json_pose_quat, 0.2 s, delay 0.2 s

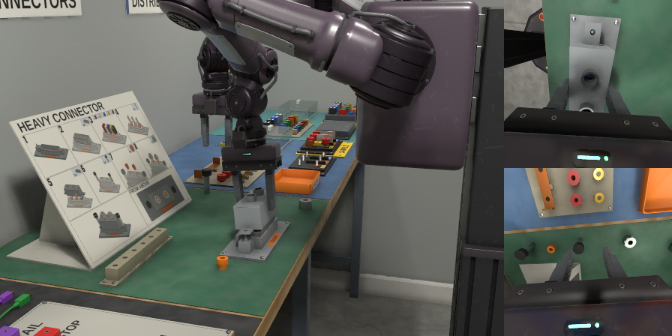R 523 -277 132, 0 0 -100, -100 0 0, 47. L 339 2 77, -11 5 -99, 99 0 -11, 53. Base. Camera 11 1108 464, 28 -92 -26, -96 -29 0
{"right": {"position": [0.523, -0.277, 0.132], "rotation": [0.001, -0.706, 0.709, 0.000], "gripper": 0.047}, "left": {"position": [0.339, 0.002, 0.077], "rotation": [0.057, -0.707, -0.704, 0.020], "gripper": 0.053}, "base": [0.000, 0.000, 0.000]}

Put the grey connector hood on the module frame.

{"right": {"position": [0.522, -0.277, 0.132]}, "left": {"position": [0.335, 0.004, 0.073], "rotation": [0.036, -0.707, -0.706, 0.012], "gripper": 0.043}}
